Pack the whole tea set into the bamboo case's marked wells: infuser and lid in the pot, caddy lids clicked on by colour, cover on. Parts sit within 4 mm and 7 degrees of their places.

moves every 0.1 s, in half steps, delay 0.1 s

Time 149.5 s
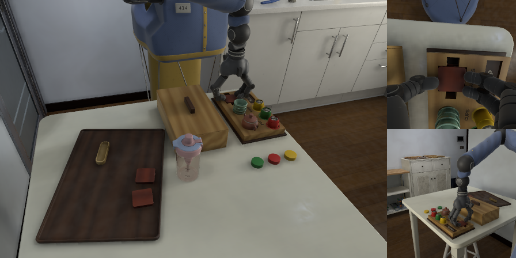C539 R542650492500600500595500531045t500465659i515532661m485532661e453521450

Rt500501500i500499500m500499500
Rt500499501i500501500m500501500
Rt500498503i500503500m500503500
Rt500498504
Rt500498503i500504503m500504503
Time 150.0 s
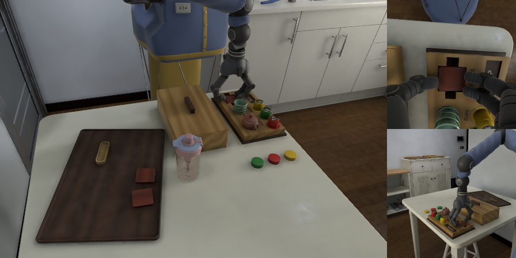C539 R543650492500600500595500531047t500464661i515534661m485534661e453521450

R502498501t500498502
R500486500t500498500m500502502
R497468497t500497501i500503503m500502503e481478505
R487444484500496500500t500499500i500502502m500501502e461462512
R475428466500490500500i500500501m500501501e438456516
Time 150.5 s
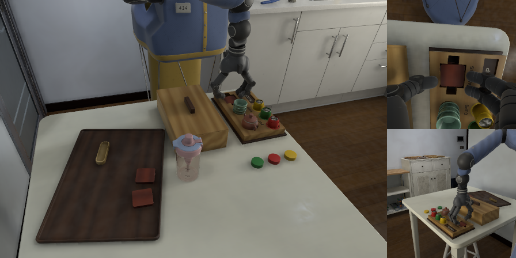C539 R541643490500600500595500532054t500462662i515539665m485538665e450516451

R461430447500482500500e416462516
R451436430500476500500t500499501i500499499m500499499e408470514
R445448422500474500500e405478515
R442454420499472502500
R441462418497468501500
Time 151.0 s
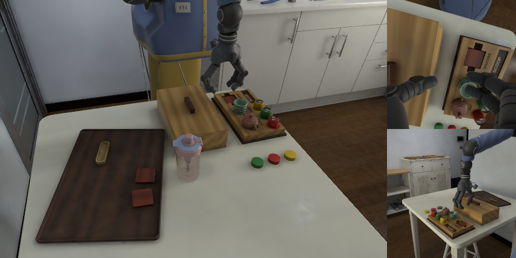C539 R528628471501600501586499551053t500461663i515537665m485537664e426507456

R441464418497466501500
R440468415497466501500e432490520
R440470415499464502500e440488521
R440474415497462501500e445494519
R439478417497462501500e450500516
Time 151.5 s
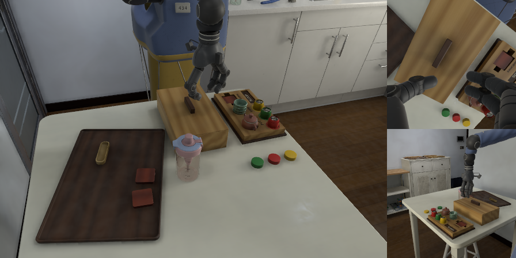C539 R512620448501600501564499577053t500461663i515538665m485537664e407505461

R439480417497462501500e455500514
R440484415497462501500e462502513
R440486415497464501500e468502511
R438490414497464503500e473504508
R436494413497464503500e478504506
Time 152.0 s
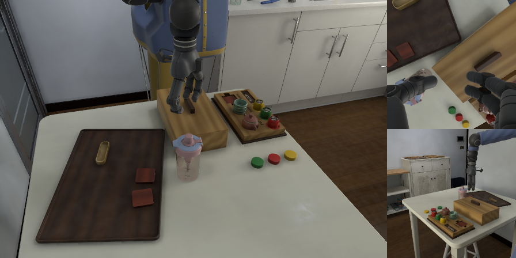C539 R493616422501600501531499595053t500461663i515538665m485537664e396505465

R438498414497464501500e483506504
R440508413497466501500
R441520416497468501500
R445542424497472501500
R450560432497478501500e500532483
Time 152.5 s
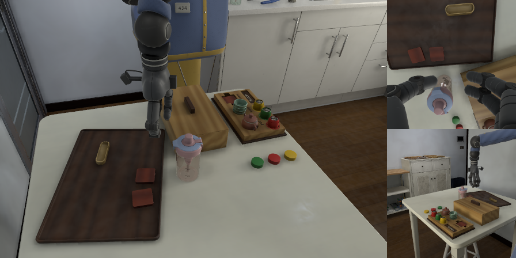C539 R478621402501600501504499600053t500461663i515538665m485537664e392508464

R463580448497484501500
R476588464497488501500
R486586481e494570472
R494574493497498501500e491572475
R500554500e493550484
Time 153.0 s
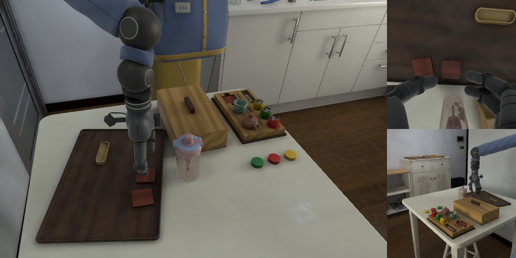C539 R471645392500600501495499600053t500461663i515538665m485537664e392522459

R501532503
R503512503
hold
hold
hold
R501504503
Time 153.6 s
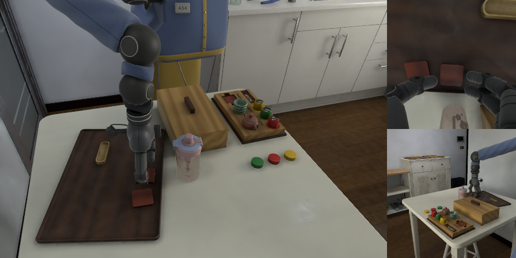C539 R471648392500600500495500600053t500461663i515538665m485537664e392525458

R501512503
R503522503498502499500
R503524503
R501520503
R501512503
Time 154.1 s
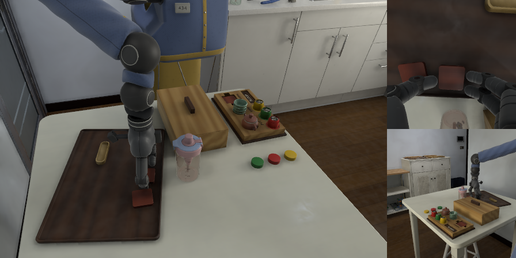C539 R472654392500600500496500600053t500461663i515538665m485537664e392528457

hold
hold
hold
Rt500504495i500495495m500495495
hold
hold
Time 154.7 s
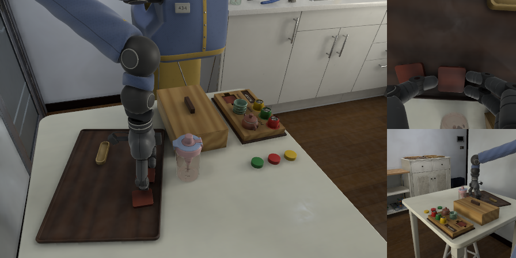C539 R472655392500600500496500600046t500465659i515533660m485533660e392529456

Rt500501500i500501499m500497499
Rt500498504i500499500m500499500
Rt500500503i500497500m500497500
hold
Rt500503498i500496499
hold
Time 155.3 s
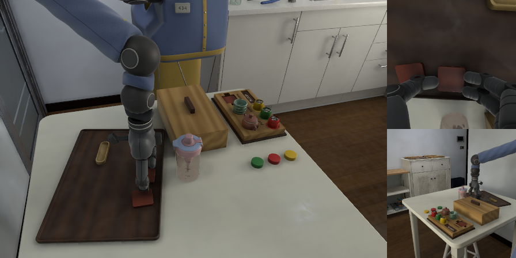C539 R472655392500600500496500600045t500464660i515532660m485532660e392529456

Rm500497499
hold
Rt500503498
hold
R501490503t500505498i500496499m500496499
R501472503
R501446503
R502422505e502464512
R505404509500502500500e505454515
R510394513502504501500e504452517
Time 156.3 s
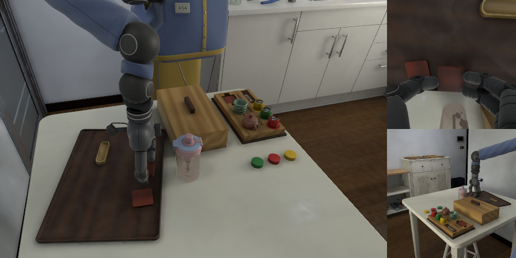C539 R472642393501600499496501600045t500464660i515532660m485531660e390521460

R515392521502506501500e504454517
R522394531499508502500e506454517
R533412546499512502500e507464516
R544440561502518501500e511470511
R553470576502524501500e520462510
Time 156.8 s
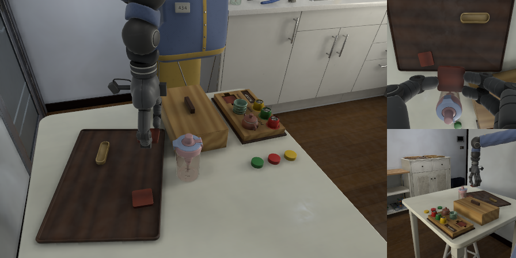C539 R479616403500600499507501600045t500464660i515531660m485531660e391509465

R562488586502530501500e524470505
R566500592502532501500e520490498
R564508591503534499500e519504490
R564508591503536499500e521506487
R566510592503536499500e526508485
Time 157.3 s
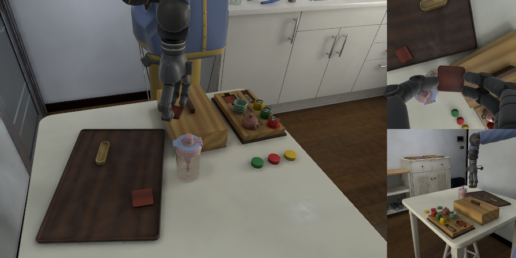C539 R494616424500600499533501594045t500464660i515531660m485531660e397504465

R566510592501536498500e532508485
R566510592501538498500e536508485
R566510592503538499500e542506482
R564512591503538499500e547508480
R564512591503536499500e551506482
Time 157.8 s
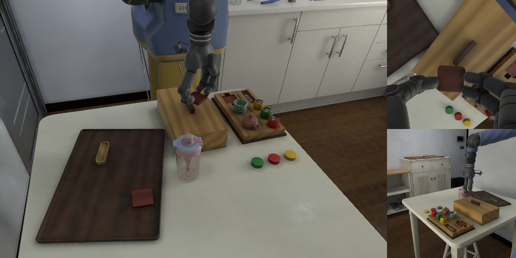C539 R511619448499600499563501577045t500464660i515531660m485531660e409504461

R564514593503536499500e557508482
R566516592503536499500e563508483
R564518591501534498500
R563524588501532498500
R562530588503530499500
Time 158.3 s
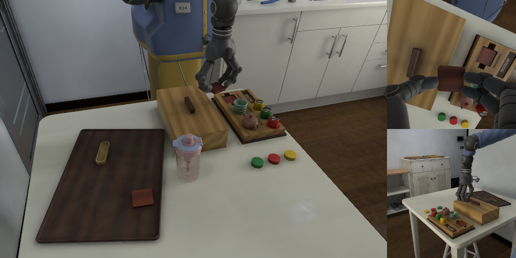C539 R530625474500600499586501550045t500464660i515531660m485531660e429505457

R561540583503528499500e583524482
R557552577501524498500e585530483
R543560563501518498500e572540482
R528564544503512499500
R514556523
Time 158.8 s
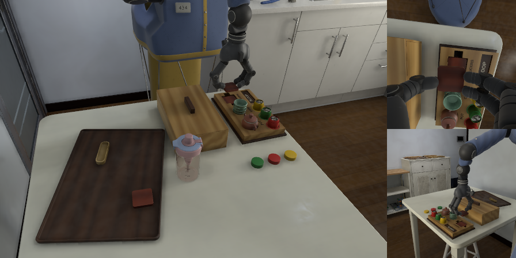C539 R542640491499600500595501532045t500464660i515531660m485531660e450513452

R505540509
R501522503
R501508503498500499500
hold
hold
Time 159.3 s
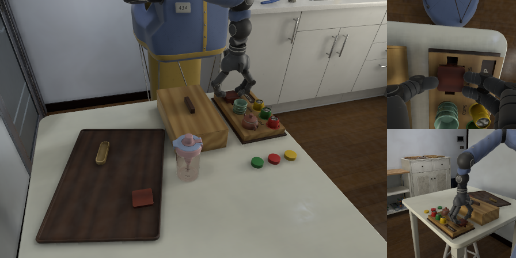C539 R543646492500600500595500532045t500464660i515531660m485531660e453518451

hold
R500498500511500494500
R501502498521502491500
R499506497516502492500
R500508500509500495500
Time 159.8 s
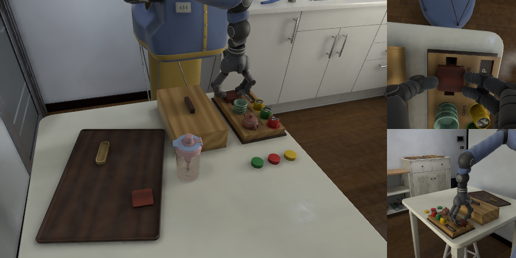C539 R543646492504600509595494530045t500464660i515531660m485531660e444523448

R500506500
R500502496500500500500
R499502497494500504500e516490504
R499504502489500506500
R503506508484500508500
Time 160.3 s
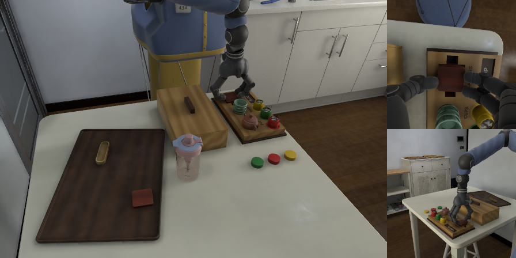C539 R543648491503600507595495531045t500464660i515532660m485532660e446522448

R503506508484500507500
R502502505490500504500
R501498503
hold
R501498503
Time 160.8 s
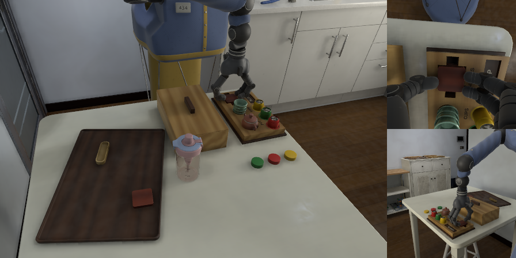C539 R543649492500600499595500531045t500464660i515532660m485532660e454520450

Rt500504498i500497500m500497499
Rt500501500i500499500m500499500
Rt500499501i500501500m500501500
Rt500498504i500502500m500502500
Ri500503500m500503500
Rt500498503
hold
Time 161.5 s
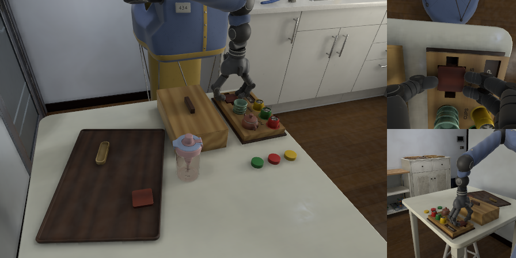C539 R543649492500600499595500531048t500463662i515534661m485534661e454520450

Rt500498501
R501498503t500497501
R499486502t500497500
R496466500t500501498i500496499m500496499
R486442492t500507495i500495499m500495499e461464512
R472428480500502500500e438456516
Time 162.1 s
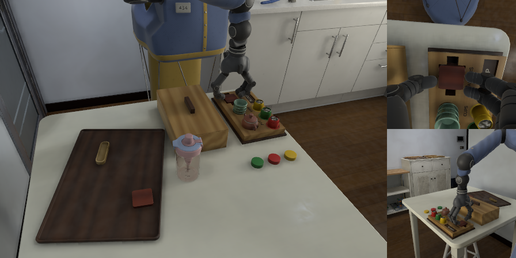C539 R542645491500600499595500531048t500462662i515533660m485533660e450515451

R450430464500504500500i500495500m500495500e412464514
R432444451502504501500e395476514
R420460442502504501500t500503500i500500501m500500501e389488513
R416472440499506502500t500505499i500500499m500500499e389498513
R416480440499506502500t500501500i500499500m500499500e393506515
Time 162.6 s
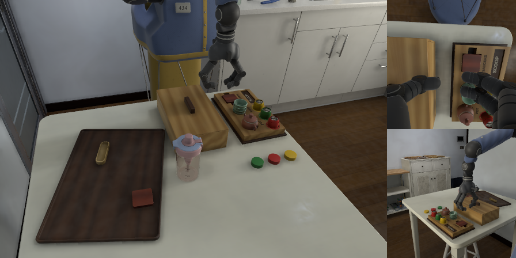C539 R525630479501600500596499528036t500469658i515528660m485528660e423509455

R415486439499506502500t500501499i500497499m500497499e396512518
R415490438499508502500t500502499i500496499m500496499e404492528
R415492439499508502500t500501500i500500501m500499500e411478537
R415492439499506502500t500500501i500501501m500501501e413490534
R413494439499506502500e411512528
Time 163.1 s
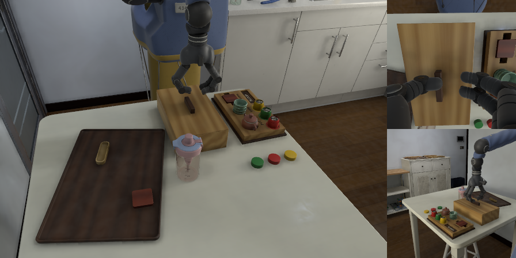C539 R502627462500600501598499522031t500472658i515526660m485526659e397507463

R413496437497508501500e416522526
R413496437497508501500e420524528
R415496439499508502500e427524526
R415498439499508502500e431526526
R415500439497506503500e436526526
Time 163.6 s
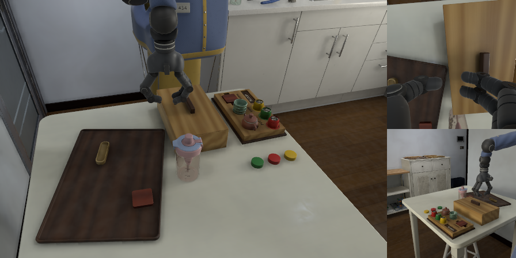C539 R479627445501600501599499515033t500471658i515527660m485527660e375513471

R413502439497506503500e442526526
R413504439499508502500e447528524
R415508439499508502500e452528522
R417514438499506502500e456530519
R418520441497506501500e461532516
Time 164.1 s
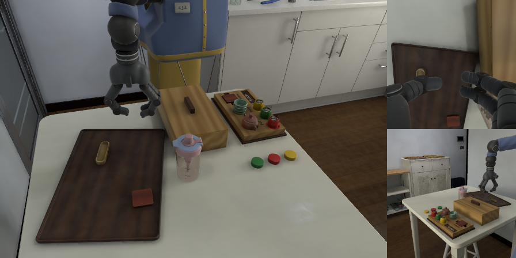C539 R455629428501600501600499509033t500471658i515527660m485527660e361520478

R421532444e467532512
R428544449497504503500e476534505
R449554462e484542496
R469556476499502502500e488544493
R487544490
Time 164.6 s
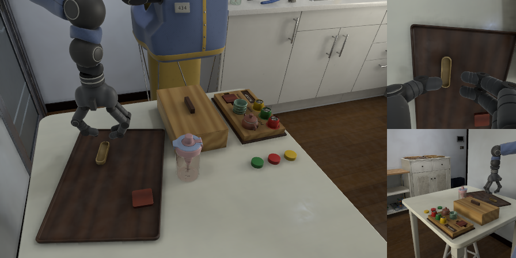C539 R437641415500600501600500505033t500471658i515527660m485527660e354530479

R496528498
R501510503
R503502503
hold
hold
